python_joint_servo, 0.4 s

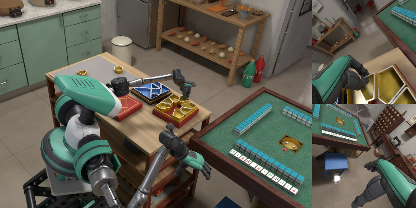R joints 128 95 -59 112 -93 108 -148, 394 -458 259, 1 1 -100, 94 -33 0, 96, tips 15 -12 123, 21 106 124, 4 106 125, -13 107 122, -28 104 102. L joints 108 20 -73 46 50 -80 54, 779 224 81, 1 -2 -100, -87 -50 0, 0, tips 15 -39 124, 24 -52 126, 7 -53 125, -10 -43 56, -22 -42 51. Torso joints 127. Base. Camera -144 -1143 1194, 38 72 -58, 90 -43 6
right.servo_j([2.232, 1.654, -1.034, 1.960, -1.631, 1.880, -2.589])
right.gripper.move(0.096)
right.move_thumb(0.015, -0.012, 0.123)
right.move_index(0.021, 0.106, 0.124)
right.move_middle(0.004, 0.106, 0.125)
right.move_ring(-0.013, 0.107, 0.122)
right.move_little(-0.028, 0.104, 0.102)
left.servo_j([1.893, 0.351, -1.278, 0.795, 0.872, -1.402, 0.942])
left.gripper.move(0.000)
left.move_thumb(0.015, -0.039, 0.124)
left.move_index(0.024, -0.052, 0.126)
left.move_middle(0.007, -0.053, 0.125)
left.move_ring(-0.010, -0.043, 0.056)
left.move_little(-0.022, -0.042, 0.051)
torso.move(0.127)
base.move(0.000, 0.000, 0.000)

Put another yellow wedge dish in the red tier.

left.servo_j([1.864, 0.362, -1.278, 0.814, 0.862, -1.386, 0.957])
left.move_thumb(0.017, -0.055, 0.119)
left.move_index(0.022, -0.044, 0.123)
left.move_middle(0.006, -0.047, 0.122)
left.move_ring(-0.011, -0.043, 0.056)
left.move_little(-0.021, -0.041, 0.051)
